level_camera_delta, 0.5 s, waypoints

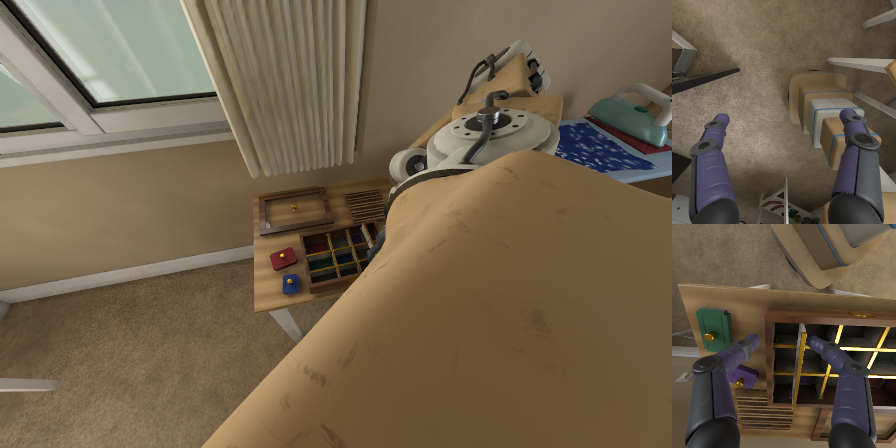R 147 581 308, 0 100 0, -97 0 -25, 55, tips 0 -36 146, 0 36 147. L -420 335 -154, 0 100 0, 53 0 85, 126, tips 0 75 146, 0 -74 147. Base. Head -58 54. Camera 655, 0 81 59, 100 0 0

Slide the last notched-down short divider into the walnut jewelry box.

R500498500501500500499i500501500 L500500500 B500500500 E500500
